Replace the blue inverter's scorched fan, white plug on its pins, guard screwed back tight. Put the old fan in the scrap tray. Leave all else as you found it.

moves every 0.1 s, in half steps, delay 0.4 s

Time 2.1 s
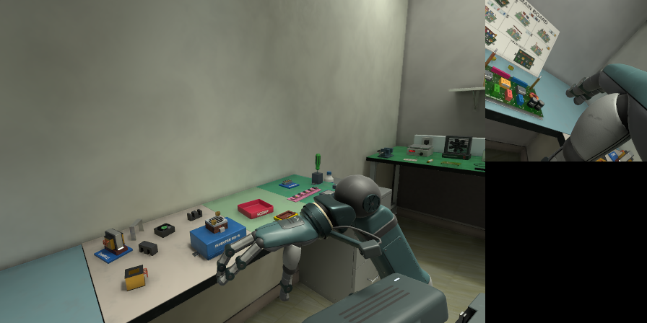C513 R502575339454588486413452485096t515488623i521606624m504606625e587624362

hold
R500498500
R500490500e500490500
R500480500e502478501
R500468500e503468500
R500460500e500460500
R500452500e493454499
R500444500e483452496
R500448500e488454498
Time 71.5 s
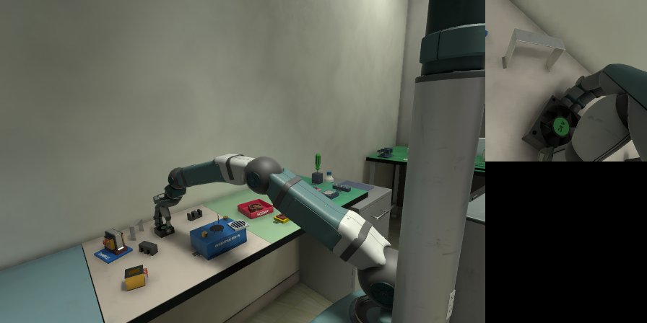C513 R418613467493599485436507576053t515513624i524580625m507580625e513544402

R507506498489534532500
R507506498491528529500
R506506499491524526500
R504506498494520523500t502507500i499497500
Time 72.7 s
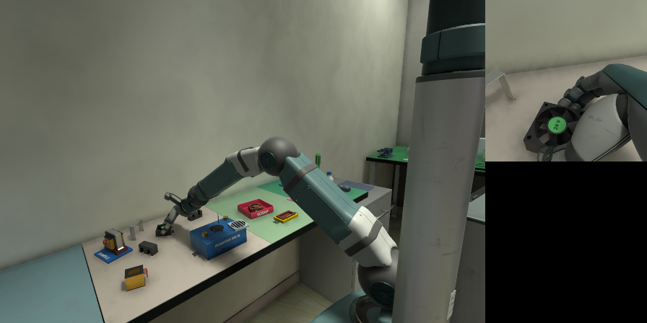C513 R419613467435575486486507599053t516512624i524580625m507580625e521533398

Rt499500500i500501500m500499500
Rt500498500i500502500m500502500
Rt500496500i500504500m500504500
Rt500494500i500507500m500507500
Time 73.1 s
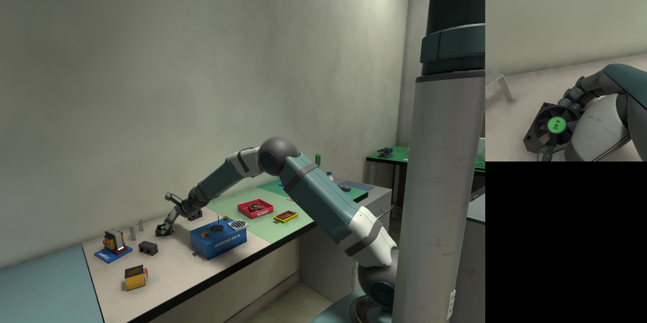C513 R419613468435574486486507599053t516512624i524580625m507580625e521533398

Rm499508501
Rm499509501
Rt500499500m498508501
R500500500m498508501
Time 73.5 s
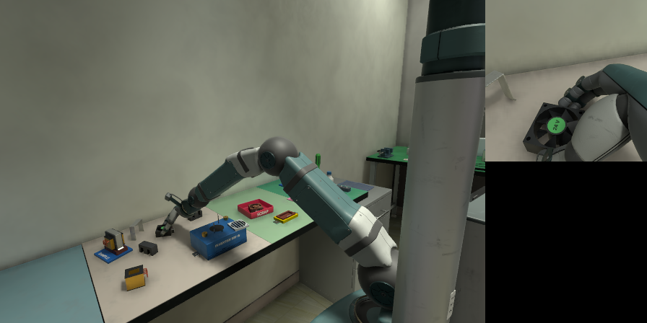C513 R419613467435575486486507599060t516508624i524584625m507582624e521533398

R500498500
R499496502m499506501
R499492502
R500486500
R498480499m500498500
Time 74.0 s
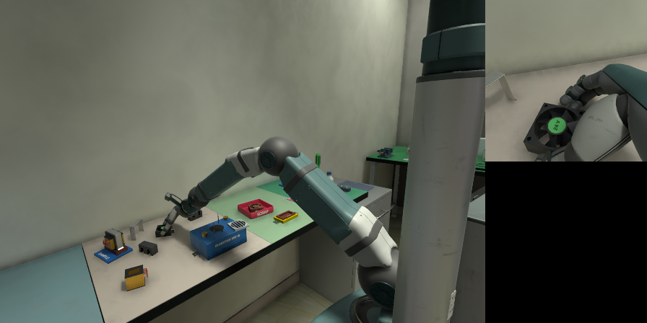C513 R419613467435575486486507599068t515505624i524588625m506588625e521533398

R498482499504496498500m501496499
R497488500509490492500m501495499
R497490500517480486500
R496490499526472478500
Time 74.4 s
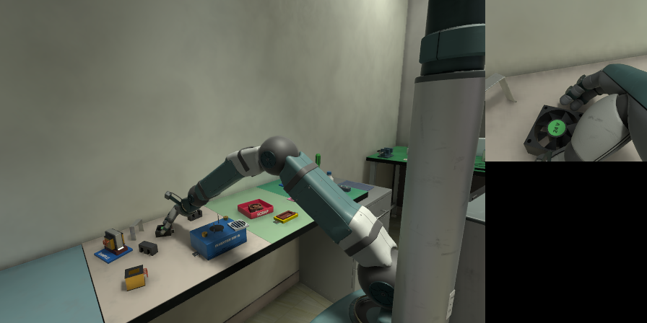C513 R419611467435575486486507599070t515505624i524588625m506593626e521532397

R494488498533462473500
R493486496537456468500
R493484496539454465500
R493486496541452466500
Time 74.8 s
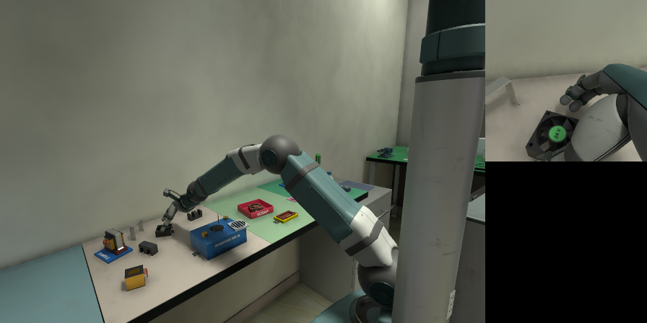C513 R419609467442580487477500597067t515505624i524588625m507588625e521532397

R494488495541452466500
R494492495541450466500
R495496493541450466500
R494502492541450469500
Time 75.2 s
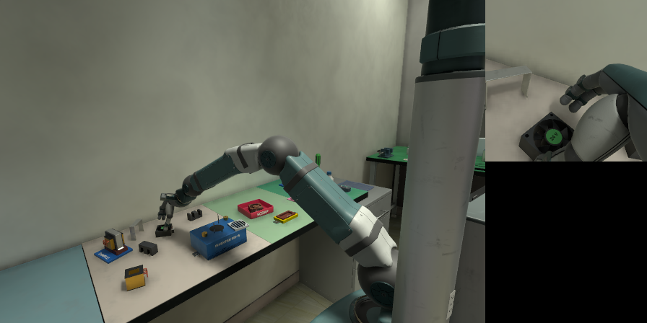C513 R418606467465594496447484583067t515505624i524588625m507588625e520533397

R494506492541450469500
R495508493541452469500
R497510495538452469500
R498510493536456473500
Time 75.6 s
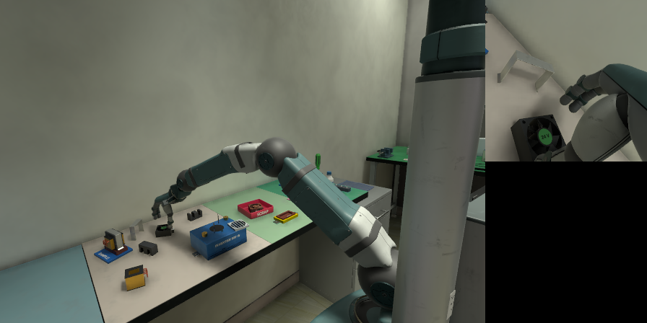C513 R418605467487598516418480553067t515505624i524588625m507588625e519534396

R498508493533460476500
R498508496528466479500
R500506497524470481500
R500506497520476485500
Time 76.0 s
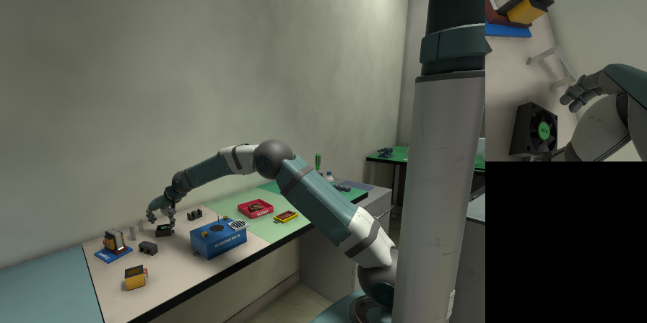C513 R417607466498591541402490517067t515505624i524588625m507588625e517535395

R501508498513484490500
R501516498507492495500
R500522500
R500520500
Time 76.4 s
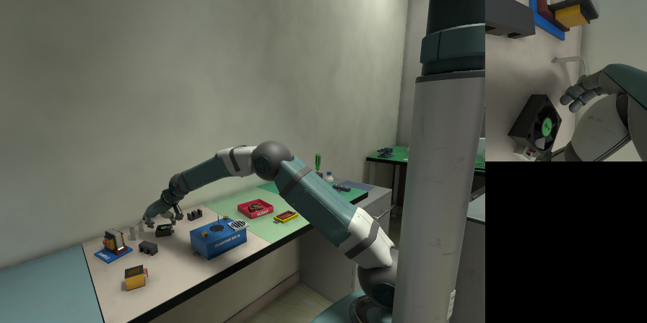C513 R417608466499582557400504492067t515505624i524588625m507588625e516535395

R500514500
R500508500
R500504500
hold
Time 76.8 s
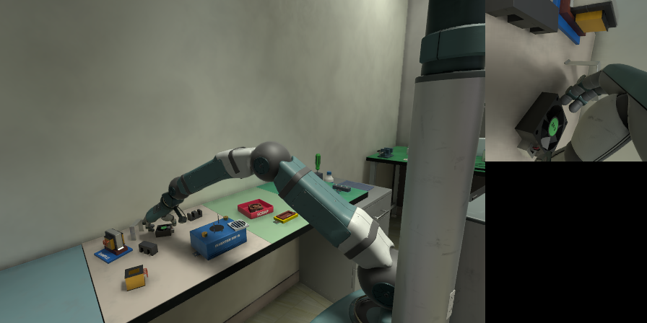C513 R417611466498579561401507487067t515505624i524588625m507588625e515536395

hold
hold
R503500497504498501500t500505500i500494500m500495500
R504500495506496502500
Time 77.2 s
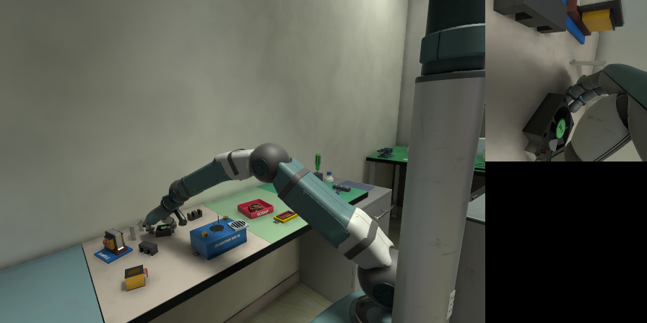C513 R417613466498579561401507487067t515505624i524588625m507588625e515536395

Rm500495500
Rt500504500i500495500m500495500
Rt500504500i500495500m500495500
Rt500504500i500495500m500495500
R500500503493506499500t500499500i500501500m500495500
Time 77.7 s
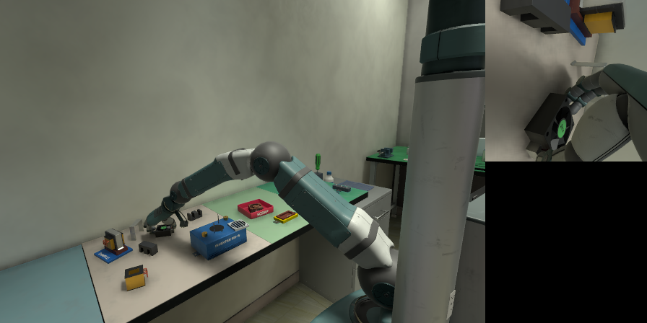C513 R418613466496578563401507486058t516509624i524582625m507584625e516535394

R499500504483514499500t500503500i500499500m500499500
R498500506473522498500t500507500i500497500m500499500
R498500506467530499500t500509500
R496498507463538501500m500498500
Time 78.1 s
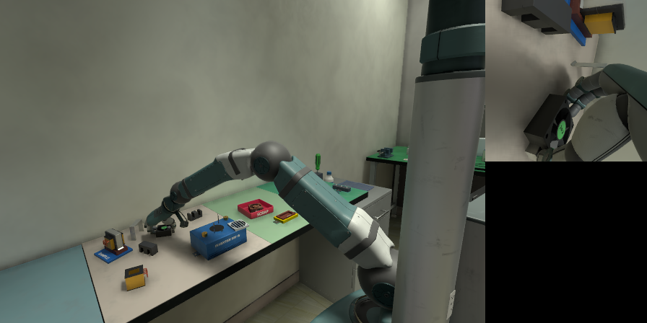C513 R417613466497579562401507487054t515510625i524579625m507579625e516535395

R498498509461542504500i499496500m500497500
R500500510462546505500t502507499
R501500508462548508500
R501502508465550510500
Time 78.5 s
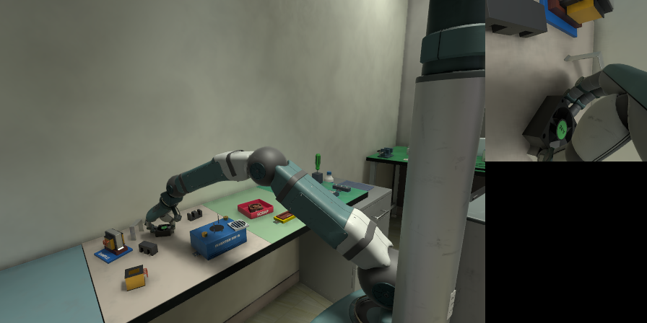C513 R417613466508590542400506506053t514512625i524580626m507580625e513540398

R502502507469550513500
R503504505473548514500
R503502505476546514500
R503504505480540515500
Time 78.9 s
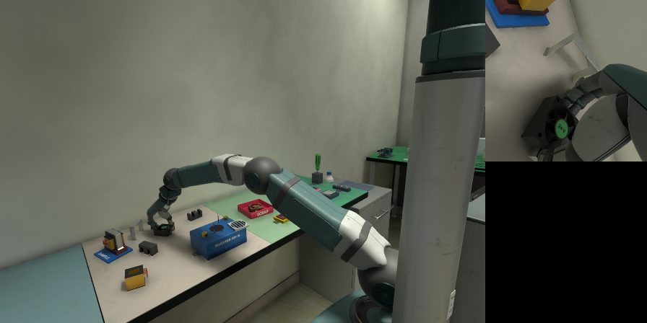C513 R417612467512598514407506537053t515512624i523579626m507580625e510547401

R502504504483536514500
R503502503487530513500
R503504500488524511500
R503504500492518509500
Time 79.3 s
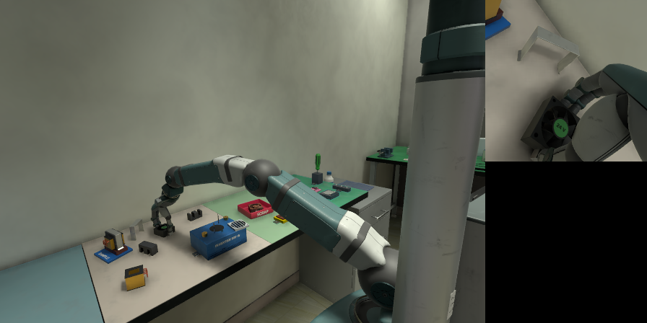C513 R418612467503600494423507563053t515511624i523579626m507580625e511547403

R501504498495514506500
hold
R500504500499502502500
hold
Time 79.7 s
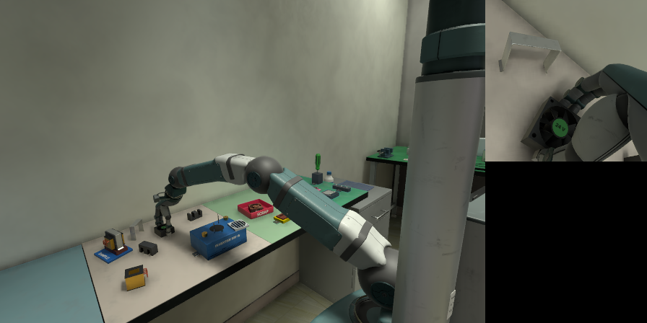C513 R418612467493599486435507576053t515511624i523579626m507580625e512545402

hold
Rt501505500i500498500
Rt500502500i500499500m500499500
Rt500499500i500501500m500501500
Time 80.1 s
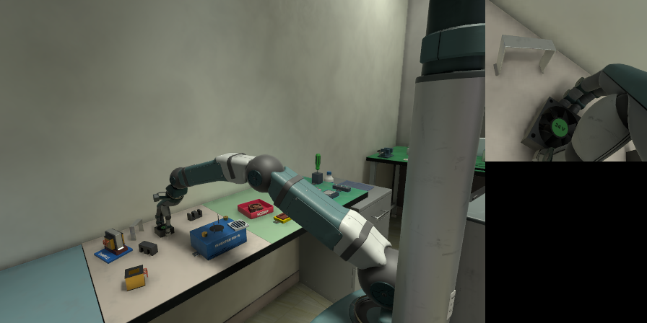C513 R418612467491598485437506578053t515511624i523579626m507580625e513545402

Rt500497500i500503500m500503500
Rt500495500i500506500m500505500
Rt500493500i500508500m500507500
hold
Rt500495500i500503499
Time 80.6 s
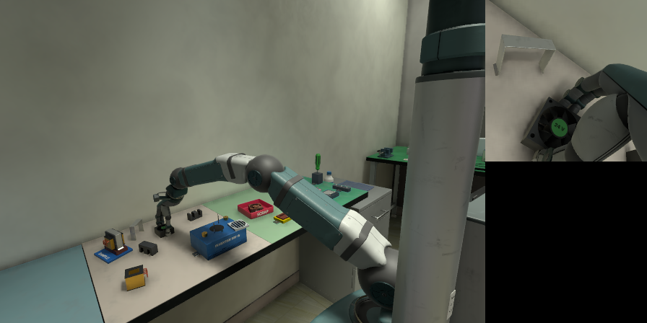C513 R418613467491598485437507578055t515510624i524580626m507581625e513545402

hold
R500498500
R500494500t499499500
R500490500t499500500
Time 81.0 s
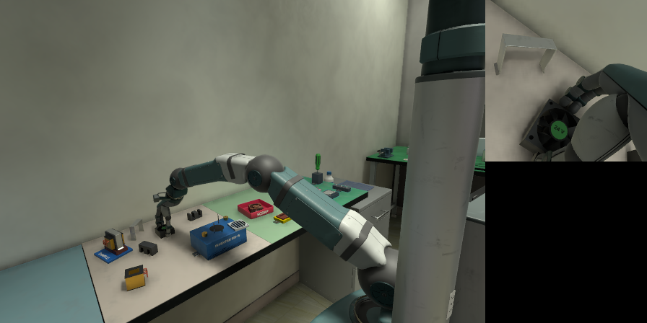C513 R418613467491598485437507577068t515504624i524587626m507587625e513545402

R500486500t500503500
R500484500
R500480500
R501474498503498503500
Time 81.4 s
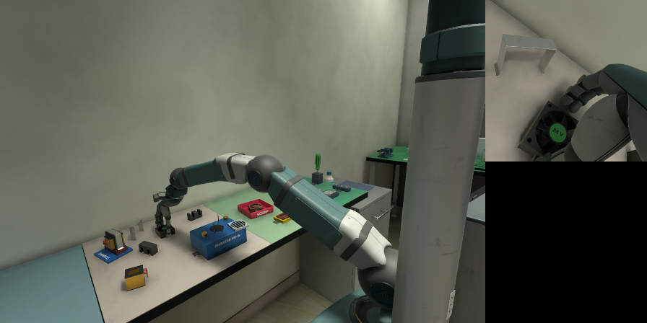C513 R418612467491598485437507577070t515502624i524588625m507588625e513545402

R501470498508496506500t500501500
R503486500512494510500
R504508498515494510500
R501522498509496508500
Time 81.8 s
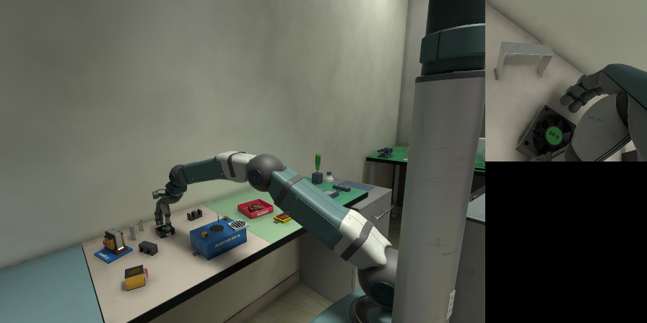C513 R418609467491598485437506577067t515505624i524588625m507588625e513543402

R501522498
R500520500
R500516500
R500512500
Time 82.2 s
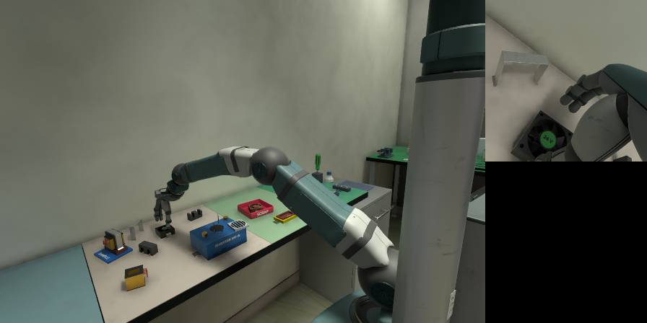C513 R418607467485599493434496575067t515506624i524588625m507588625e516538399

R500512500
hold
hold
hold
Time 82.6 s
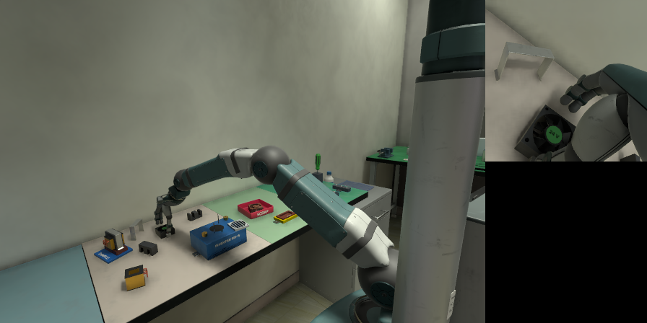C513 R418611467485599493434495575067t515506624i524588625m507588625e516539400

R503502497499502502500t500506500i500494500m500495500
R507502495496506505500
R507502495i500494500m500495500
Rt500505500i500495500m500495500
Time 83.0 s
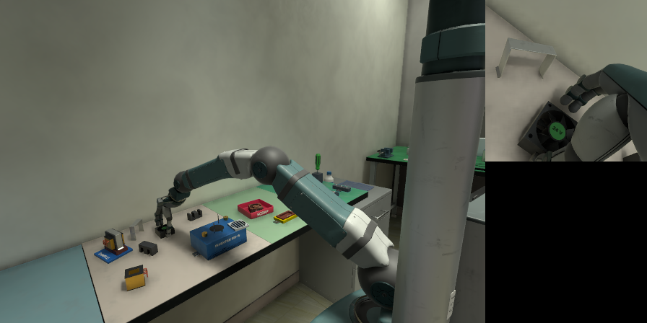C513 R418612467485599493434495575067t515506624i524588625m507588625e516539400

R500502500t500504500i500495500m500495500
R500502500499502502500t500504500i500500501m500495500
R502502501498508506500t500501500i500499500m499500500
R502502501494514511500t501505500i500498500m500499500
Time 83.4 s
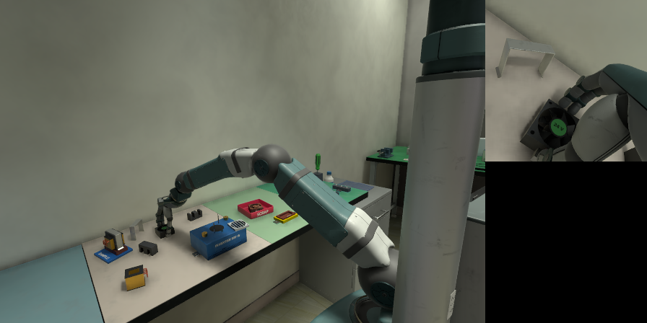C513 R419612466483598492436495577056t515511624i524582625m507582625e517538399

R503504503489522517500t501507500i500496500m500498500
R506506502486528523500m500497500
R507506501485532527500
R506506502486530530500i499496499m500496499
